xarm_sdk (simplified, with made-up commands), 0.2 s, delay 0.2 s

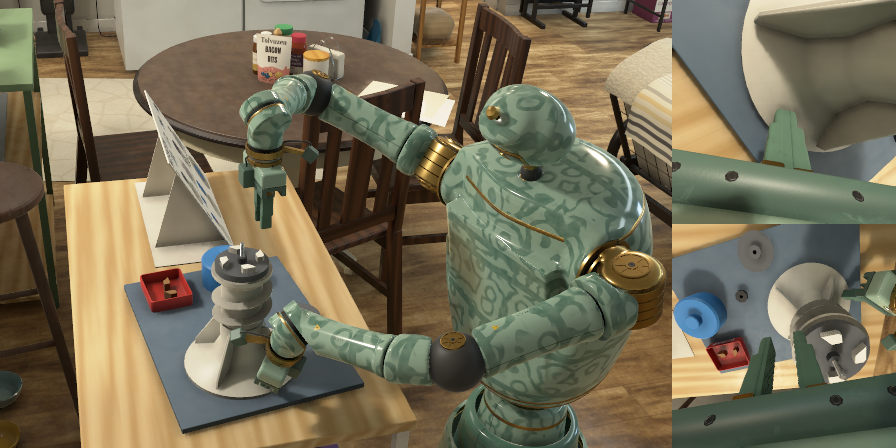R 476 -301 297, 1 0 -100, 15 99 0, 21. L 540 -155 37, 0 -44 -90, -74 -61 30, 0. Base. Camera 1144 952 1126, -48 -72 -51, -85 53 5
right.set_servo_cartesian([476.2, -301.4, 297.0, -179.9, 0.6, 171.2])
right.set_gripper_position(160)
left.set_servo_cartesian([540.2, -154.9, 37.5, 161.5, -19.1, -44.3])
left.set_gripper_position(0)
base.move(0.0, 0.0, 0.0)

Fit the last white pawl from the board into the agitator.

right.set_servo_cartesian([419.2, -316.1, 191.9, -179.8, -0.3, 171.2])
left.set_servo_cartesian([540.8, -154.9, 37.0, 161.5, -19.0, -44.2])
base.move(0.2, 0.0, 0.0)
